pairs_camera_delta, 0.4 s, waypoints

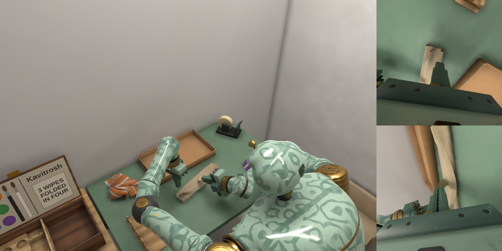R 73 234 1315, -65 -2 76, 36 87 34, 1. L -44 255 1308, 17 83 54, -73 -26 63, 0. Base. Camera 1087, -4 -77 -64

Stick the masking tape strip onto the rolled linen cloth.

R: position x=+2 y=+3 z=-1 rotation rx=+0.0 ry=-0.3 rz=-0.2 grip=-1 | L: position x=+0 y=-1 z=+0 rotation rx=-0.3 ry=+0.8 rz=-0.2 | base forward=+0 left=+0 turn_left=+0.0
